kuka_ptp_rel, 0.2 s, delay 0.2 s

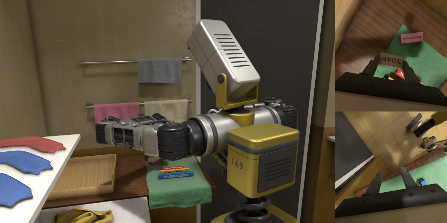R joints 85 46 -92 107 85 -85 5, 423 -177 81, 0 0 -100, -84 54 1, 51. L joints 85 30 -93 96 67 -81 -108, 513 113 84, 30 6 -95, 7 -100 -4, 61. Torso joints 412. Base. Camera -528 501 571, 89 -41 -23, -42 -91 -3

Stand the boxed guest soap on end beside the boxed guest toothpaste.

R: PTP_REL {A1 0.11, A2 0.01, A3 0.06, A4 0.03, A5 0.11, A6 -0.11, A7 0.01}
L: PTP_REL {A1 0.80, A2 -1.47, A3 -0.01, A4 -4.51, A5 7.39, A6 -1.68, A7 -6.30}
L: GRIP(56.5)
SET_torso({t1 -1.0})
